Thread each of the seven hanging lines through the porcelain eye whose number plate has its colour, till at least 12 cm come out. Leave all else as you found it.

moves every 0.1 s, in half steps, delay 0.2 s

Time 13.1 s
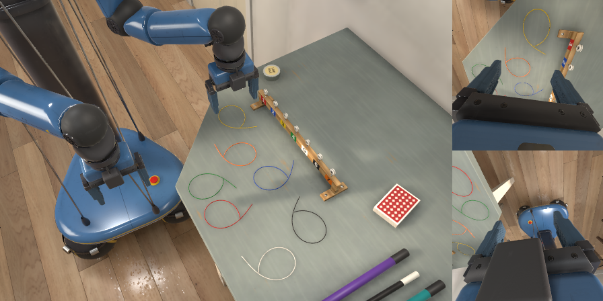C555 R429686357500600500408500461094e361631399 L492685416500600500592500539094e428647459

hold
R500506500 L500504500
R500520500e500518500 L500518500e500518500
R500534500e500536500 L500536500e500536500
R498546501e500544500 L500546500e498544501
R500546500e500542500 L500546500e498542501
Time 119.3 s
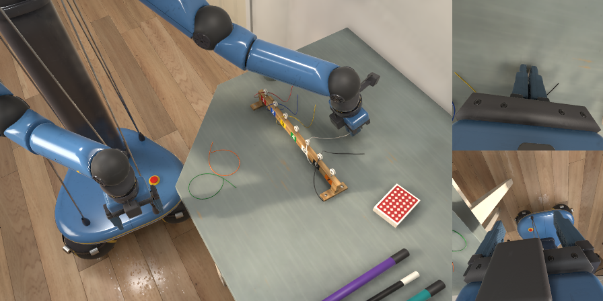C555 R429720357500600500408500461094e361665399 L570715411530594516546500411015e481643436

hold
hold
hold
L496482500495500493479
L491466499493498486500
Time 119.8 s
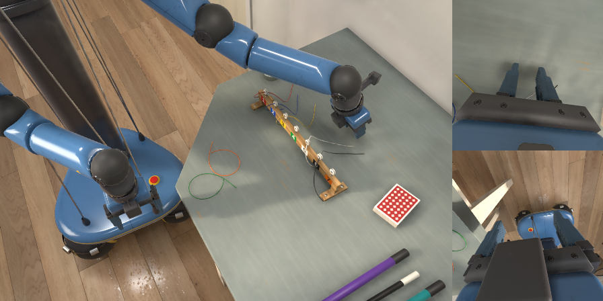C555 R429720357500600500408500461094e361665399 L571715411531594516546500411034e482642436

L485460499492498484500
L471452496488494485500
L449448493482486485500
L437446491478484487500
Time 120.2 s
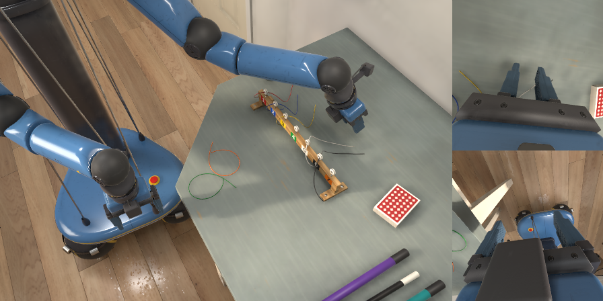C555 R429720357500600500408500461094e361665399 L568707411540591511546491412024e475653439

L417446490474480488500
L396448485468474488500
L383458484465472492500
L377468484463472497500
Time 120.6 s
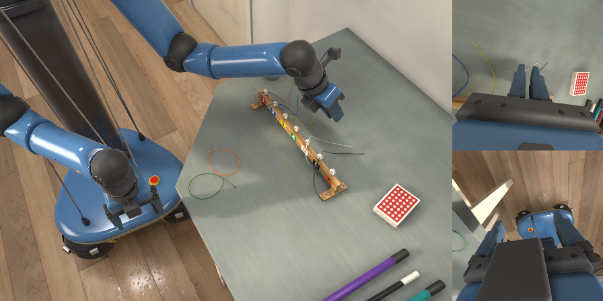C555 R429720357500600500408500461094e361665399 L552696409548588500556470423013e460667444

L374478483463472503500
L373484481465474509500
L373494481467474514500
L373502481469472520500
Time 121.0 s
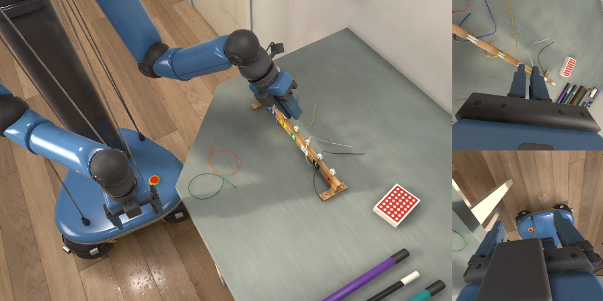C555 R429720357500600500408500461094e361665399 L525689406551585487569451447013e440677452

L373510481473472525500
L374520483477472530500
L379536483482470532500
L385550483485470533500
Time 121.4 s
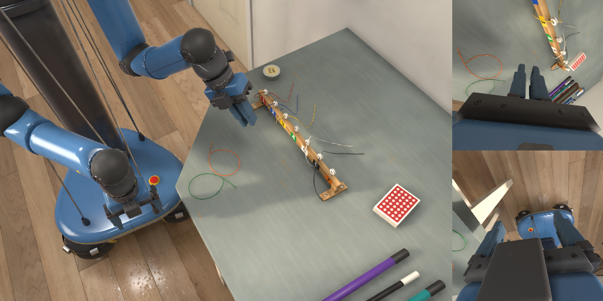C555 R429720357500600500408500461094e361665399 L497690402541588477585454474013e425682459

L405566486492470535500
L428578490498468535500
L457570494505474530500
L482548498510482526500
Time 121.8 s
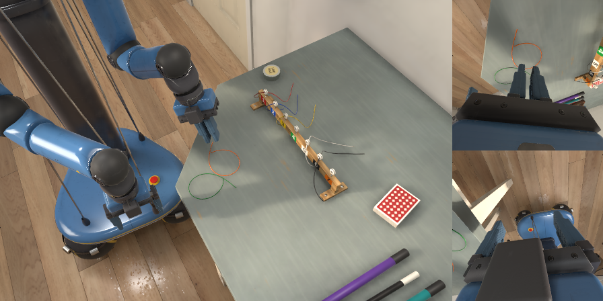C555 R429720357500600500408500461094e361665399 L475702399524594477597475499013e416683466

L496524500509490518500
hold
hold
hold
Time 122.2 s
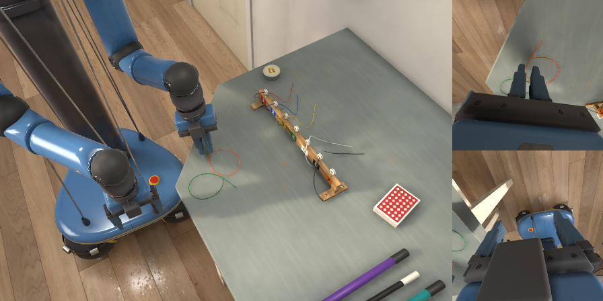C555 R429720357500600500408500461094e361665399 L471711398511598485599490510013e417683465

hold
L502512493507500506500
L505526485515500512500
R500500500 L506532483518500515500
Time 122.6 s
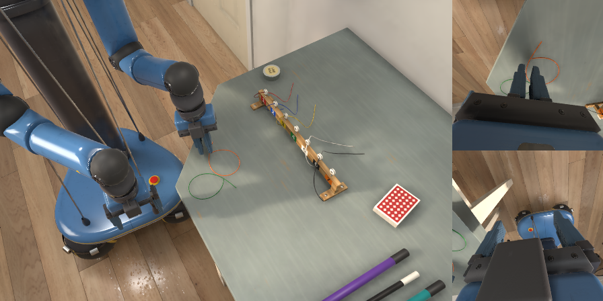C555 R429720357500600500408500461094e361665399 L471711398511598486599491510013e417683465

L505530485516500513500
L502520493510500509500
L499512498
hold
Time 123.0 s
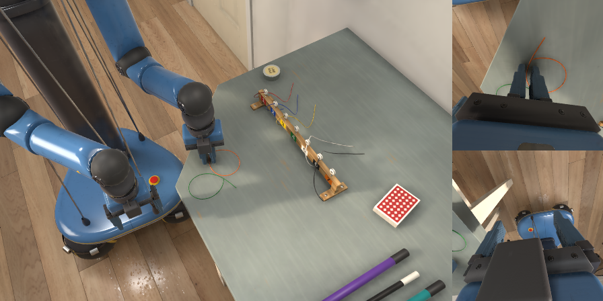C555 R429720357500600500408500461094e361665399 L472718395501600498600499509013e423682457

hold
hold
L500502500500500500487
hold
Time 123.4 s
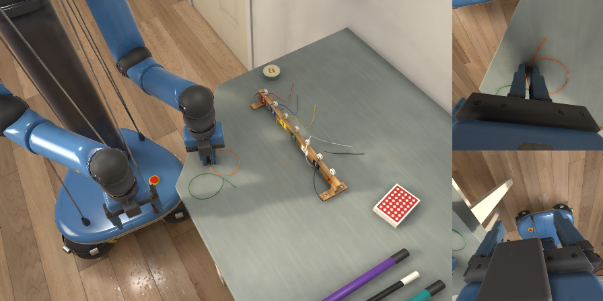C555 R429720358500600500408500461094e361665399 L472719395500600498600500509013e424681456

hold
hold
hold
hold
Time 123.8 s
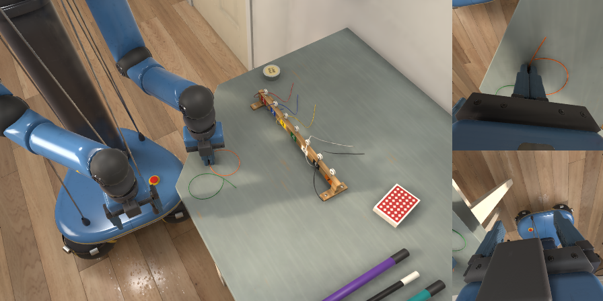C555 R429720357500600500408500461094e361665399 L472719395500600498600500509001e424681456

hold
hold
hold
hold
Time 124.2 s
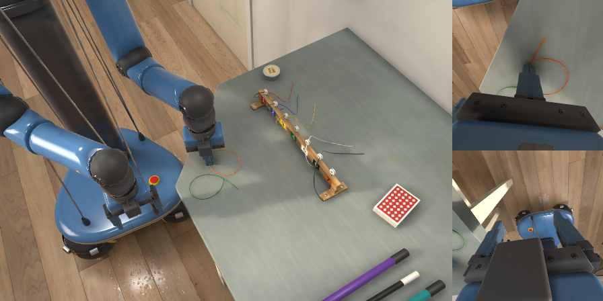C555 R429720357500600500408500461094e361665399 L472719395500600499600500509000e424681456

L514488508495504493500
L531472514491512488500
L552452515494522485500
L569438508499528481500
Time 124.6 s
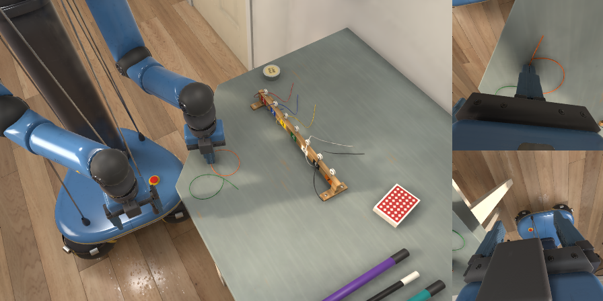C555 R429720357500600500408500461094e361665399 L474717396503600496600497507000e424682457

L579438483503534480500
L582446457504538482500
L573456432502536482500
L565466416501532485500
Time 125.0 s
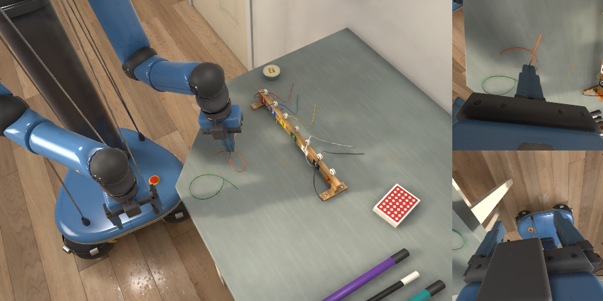C555 R429720358500600500408500461094e361665399 L490704394515599493597484483000e429680453

L552474404500530487500
L540480396498526490500
L527484390500522494500
L518488387499520498500
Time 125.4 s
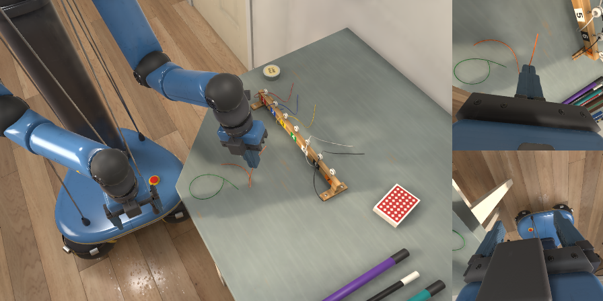C555 R429720357500600500408500461094e361665399 L503697375523597489588474460000e440674439

L510494383498516501500
L506496385501514504500
L500498396506514504500
L497502405507514502500
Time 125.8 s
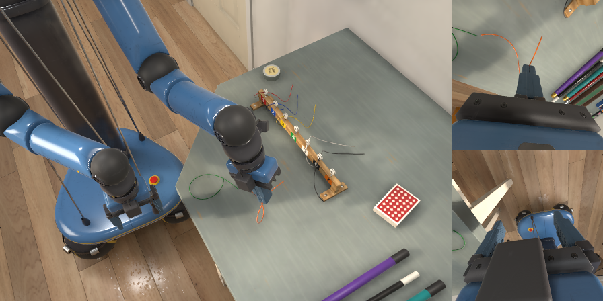C555 R429720357500600500408500461094e361665399 L507695353523596486582474449000e448662423

L497510441514518497500
L504518511528524490500
L508522567537528484500
L511518592536524487500
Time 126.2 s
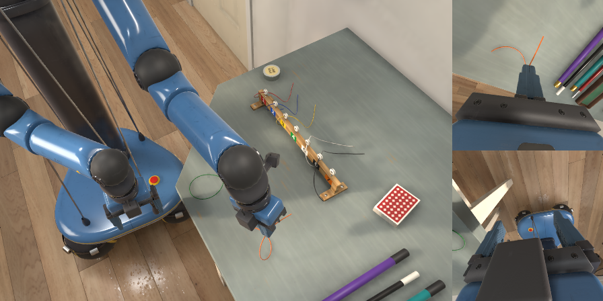C555 R429720357500600500408500461094e361665399 L507697334521598494573480435000e453646407

L510512584531516493500
L507510559526510501500
L504506533519506506500
L500502513
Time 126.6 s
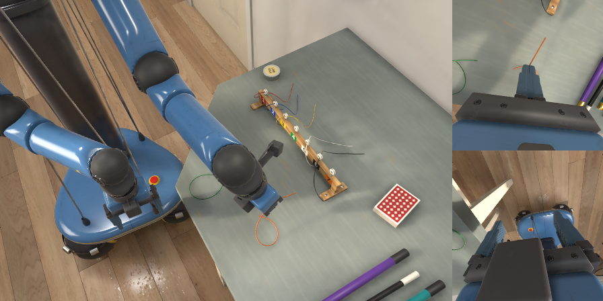C555 R429720358500600500408500461094e361665399 L510700352529594515560493421000e450652411

hold
hold
hold
hold
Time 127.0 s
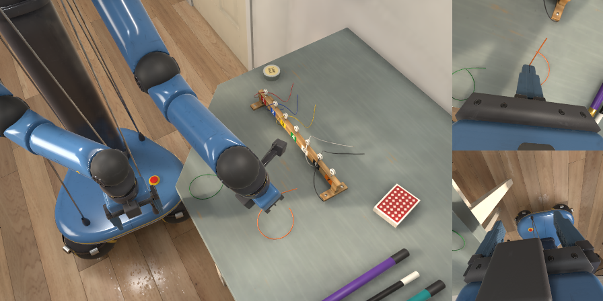C555 R429720357500600500408500461094e361665399 L510701355528594520559500419000e451651411

L510502505502498499500
L523504511502494499500
L540506517500492500500
L555508522498490501500
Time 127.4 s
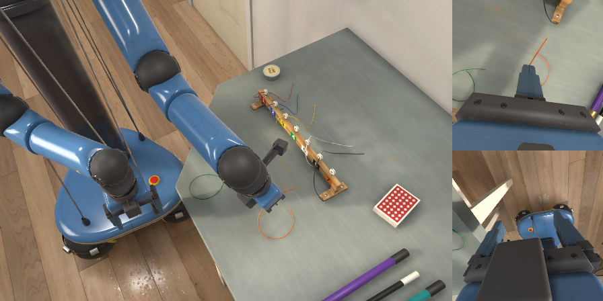C555 R429720357500600500408500461094e361665399 L511701356528594521560500420000e451651410

L558510525500488500500
L554508525500490500500
L539506518500492500500
L523504511
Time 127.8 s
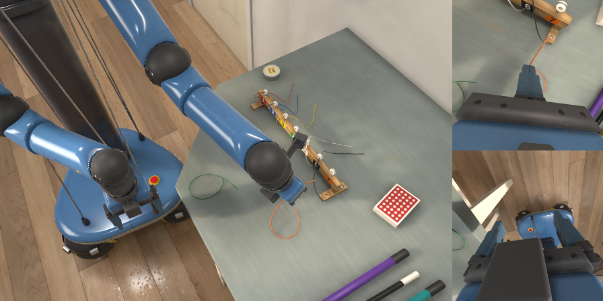C555 R429720357500600500408500461094e361665399 L523703360525594523566500425000e458645410

L510500505
hold
hold
hold
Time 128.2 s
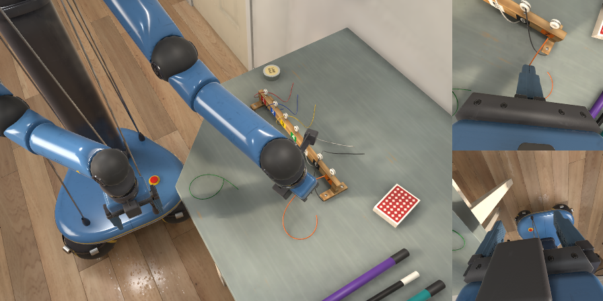C555 R429720357500600500408500461094e361665399 L528704362525594524568500427000e462641410

L510500503500496500500
L520500508500492500500
L522500509
L518500508
L515498507
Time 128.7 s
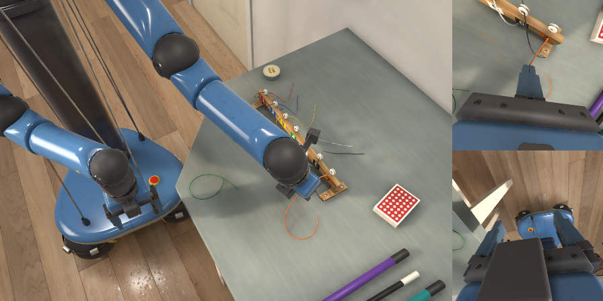C555 R429720357500600500408500461094e361665399 L530704363524594524570500429000e464638409

L515496507499502498500
L519500516505522492500
L522506526512542485500
L525504527514552480500
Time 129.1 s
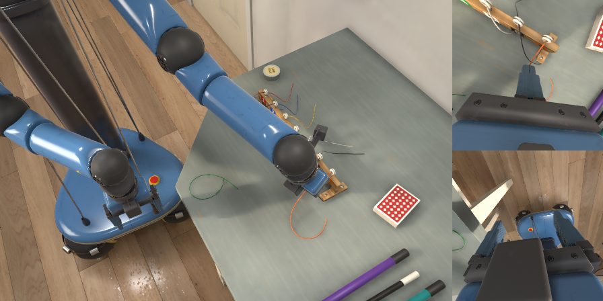C555 R429720357500600500408500461094e361665399 L533704364524594525571500429000e467636409

L528500524513554476500
L527498516511550477500
L522496509508542482500
L512496504505524490500
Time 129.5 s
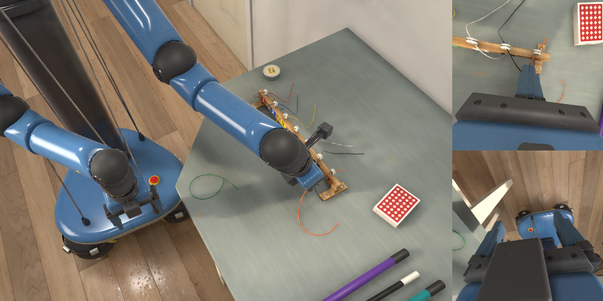C555 R429720357500600500408500461094e361665399 L540705370546587520540499409000e459652418

L505498502
hold
hold
hold
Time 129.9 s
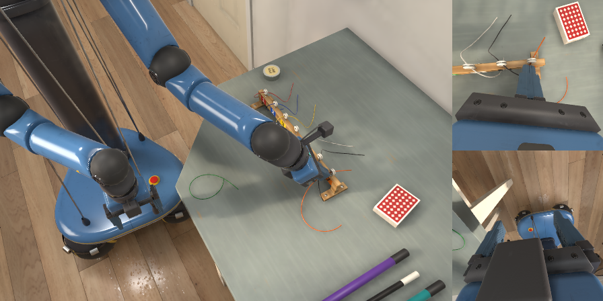C555 R429720357500600500408500461094e361665399 L543704371556582513521500402000e456658423

L498500501500500500540
L498500501500500500540
L500498500500500500540
L500498500500500500539
hold
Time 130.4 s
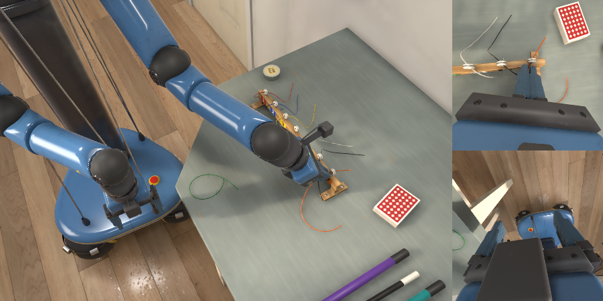C555 R429720357500600500408500461094e361665399 L543704371556582513521500402010e456658423

hold
L503498501499498503500
L514492503495490510500
L527486503492482518500
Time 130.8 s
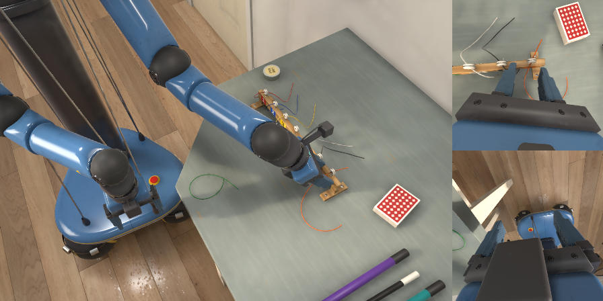C555 R429720357500600500408500461094e361665399 L543704371556582513521500402042e456658423

L531484503491478521500
L532488505492478520500
L529494504492480520500
L527496503492480520500
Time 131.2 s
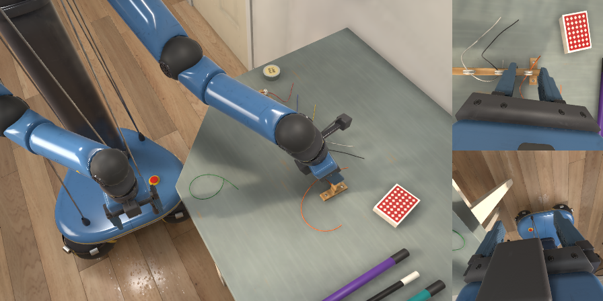C555 R429720357500600500408500461094e361665399 L548702372543589515535499406042e464649419

L514496503496486512500
L503496503
hold
hold
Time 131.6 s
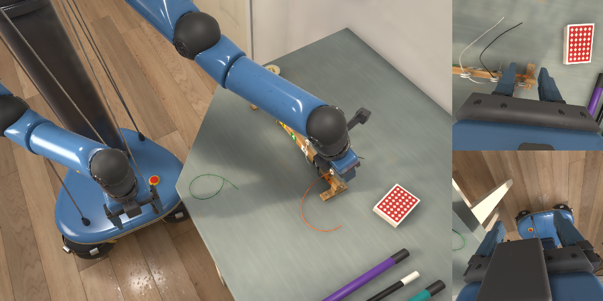C555 R429720357500600500408500461094e361665399 L553701372531594516546500411042e476631415

L500498500500500500460
L500498500500500500460
L500500500500500500460
hold
hold
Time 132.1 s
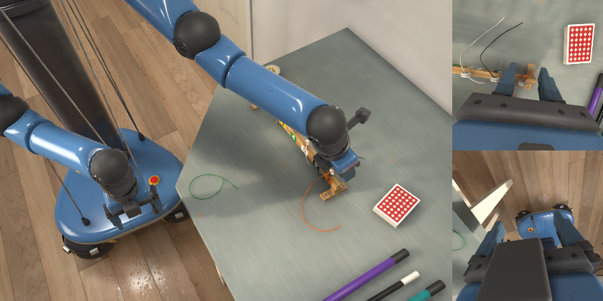C555 R429720357500600500408500461094e361665399 L553701372531594516546500411042e476631415

L498498501500500500469
hold
L500500500
hold
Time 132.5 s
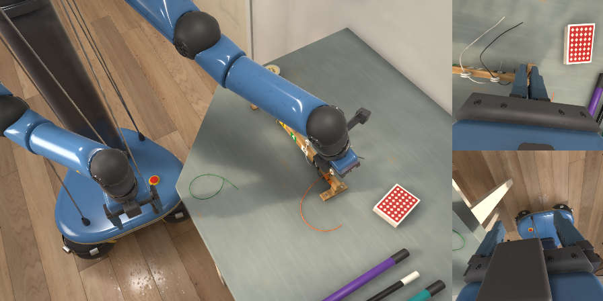C555 R429720357500600500408500461094e361665399 L553701372531594516546500411003e476631415

hold
hold
L515498512497500497500
L535500525495500491500
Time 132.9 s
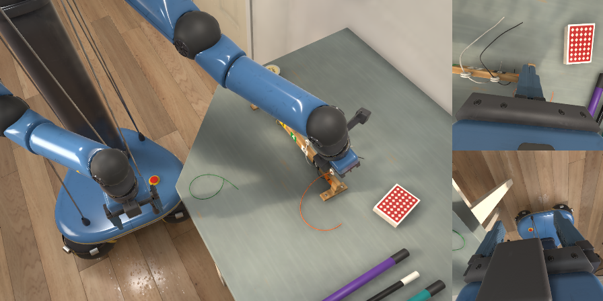C555 R429720357500600500408500461094e361665399 L553701372531594516546500411000e476630415

L553508540492500484500
L563520549490502480500
L567530554490502478500
L566534552490500478500
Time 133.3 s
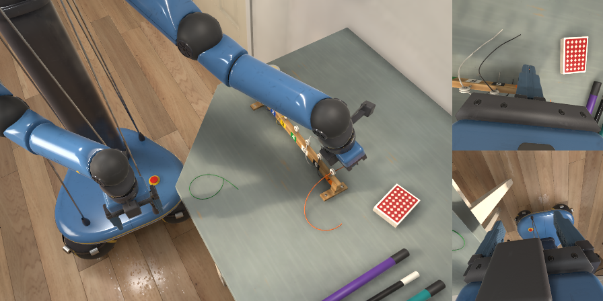C555 R429720357500600500408500461094e361665399 L560702377537592512546494411000e477635419

L560536548490500478500
L553532540492502477534
L536524529494502483500
L521512518494500489500
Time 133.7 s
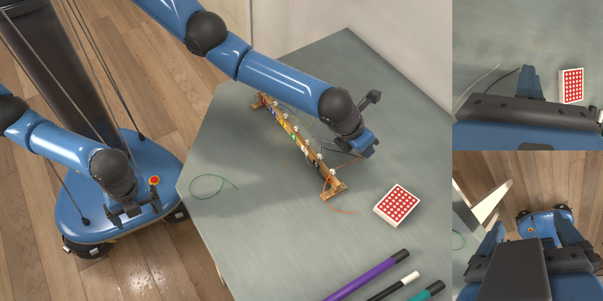C555 R429720357500600500408500461094e361665399 L575709389551586505543480412000e479640427

L512504510
L508498505499500496500
hold
hold
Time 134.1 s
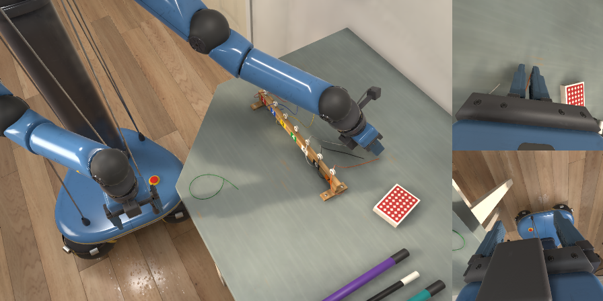C555 R429720357500600500408500461094e361665399 L580713393558581502541473413013e480641430

hold
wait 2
L491476499501502502479
L480454497503502503500
L456452495504508505500
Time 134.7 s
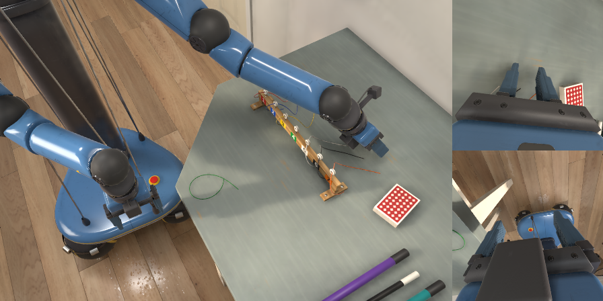C555 R429720357500600500408500461094e361665399 L581712394559581501540472413034e480641431

L433454493505514509500
L418456492509516512500
L404460489509520514500
L391468487510524515500
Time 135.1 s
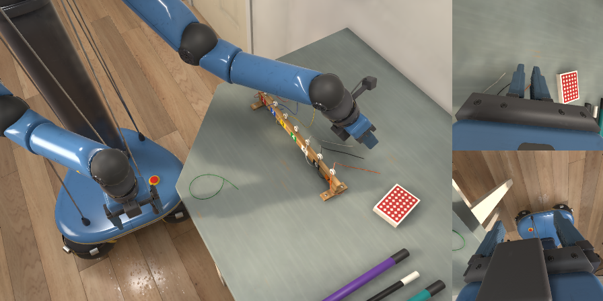C555 R429720357500600500408500461094e361665399 L572702393556583500536476410013e471654434

L382474486511528517500
L379480485509528518500
L377488486509526518500
L377494486508528516500
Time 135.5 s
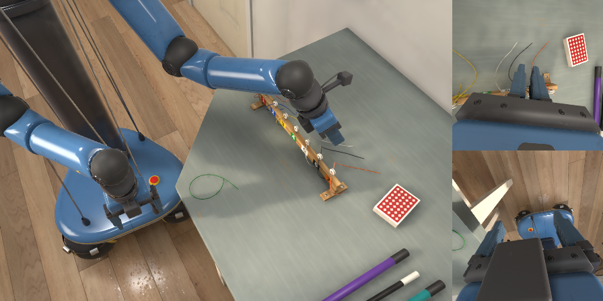C555 R429720357500600500408500461094e361665399 L549694390547588497521486403013e459664437

L377498486506528517500
L377504486506528517500
L379510485504528518500
L379518485504530516500
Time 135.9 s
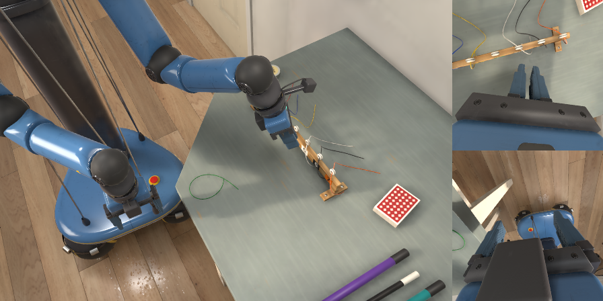C555 R429720357500600500408500461094e361665399 L525692388537593494504492400013e447671439

L381530484504530516500
L388540486502528516500
L407554490501530515500
L429564492500528513500
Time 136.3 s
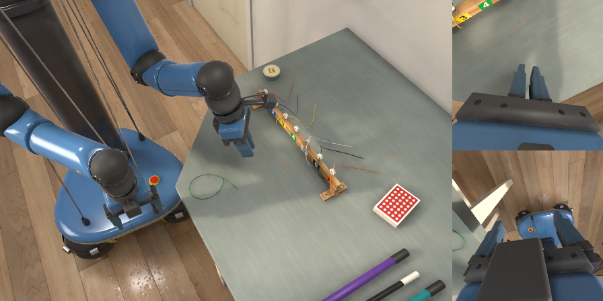C555 R429720357500600500408500461094e361665399 L496696384523597490481495402013e436676444

L458554496500520511500
L482536498499514509500
L496518500
hold
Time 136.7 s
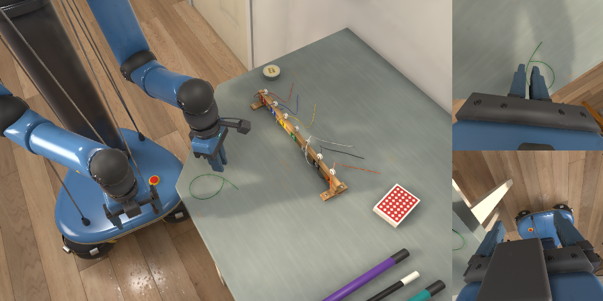C555 R429720357500600500408500461094e361665399 L480708383512599487463493408013e428680450

hold
hold
hold
L496512500507500506500
L494526500515500512500
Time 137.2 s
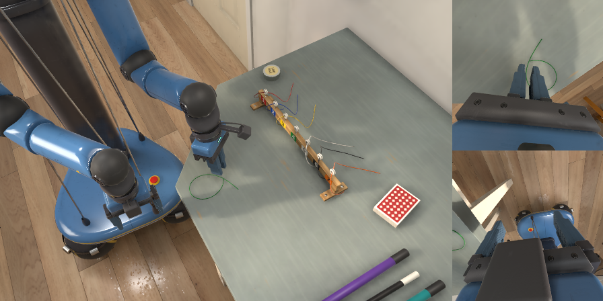C555 R429720357500600500408500461094e361665399 L479711383509599487460491409013e428680450

L491530499518500513500
L492528501518500513500
L496520500510500509500
L498512501
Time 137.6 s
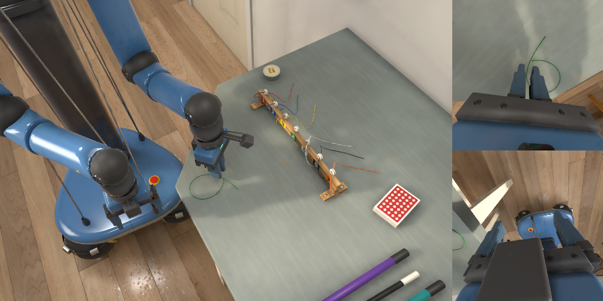C555 R429720357500600500408500461094e361665399 L479714383504600494460496408013e430679447

hold
hold
L500500500500500500487
hold
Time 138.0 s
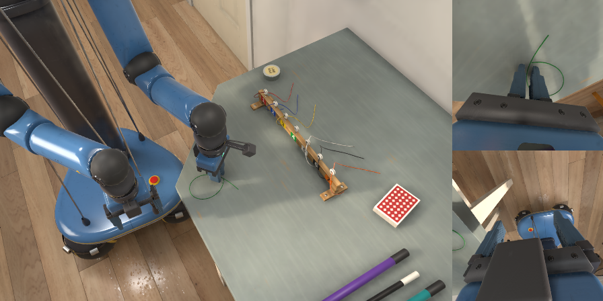C555 R429720357500600500408500461094e361665399 L478718383498600500460500408013e432678445

L500500500
hold
hold
hold
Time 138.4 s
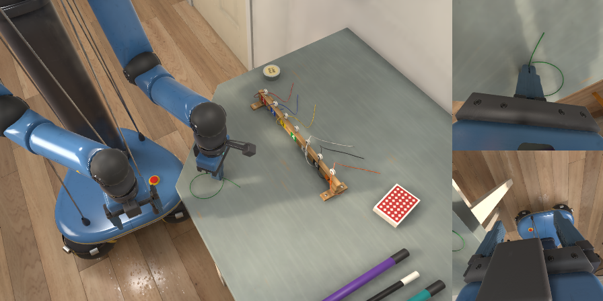C555 R429720357500600500408500461094e361665399 L478719383498600500460500408000e432678445

hold
L512496498499488498500
L526488495499474496500
L544480492499458492500
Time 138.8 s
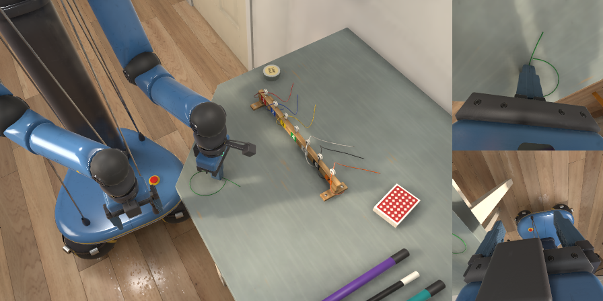C555 R429720357500600500408500461094e361665399 L478719383498600500462500408000e432678445

L559474491500446487500
L566470499499440485500
L566468512500440483500
L564468530502448478500
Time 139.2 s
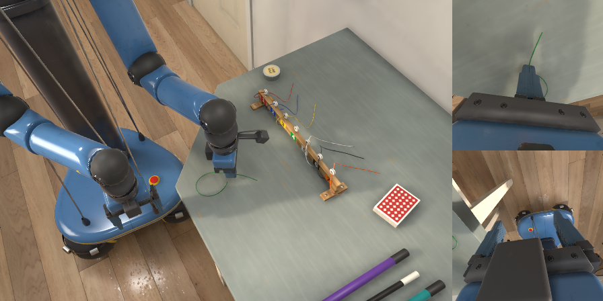C555 R429720357500600500408500461094e361665399 L489714381506600500496500400000e436676442

L561470544505454475500
L555472550508462476500
L547476551511468477500
L532484541509478484500
